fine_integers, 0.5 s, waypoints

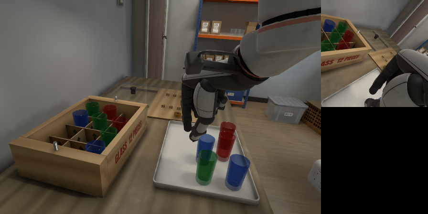R 530 -94 147, 4 -13 -99, 25 -96 13, 1, tips 21 50 176, 23 83 178, 9 62 105, -14 57 94, -30 55 85. Base. Camera 626 284 376, -5 -91 -42, -100 3 6
52988,-9418,14673,29860,3813,359,107,2103,5023,17629,2270,8335,17812,873,6185,10527,-1397,5705,9376,-3013,5531,8464,0,0,0

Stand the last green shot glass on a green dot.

47975,-5716,11912,29582,2914,382,71,2107,5004,17632,2222,8269,17809,854,6149,10499,-1406,5700,9385,-2982,5533,8439,-14,-12,1
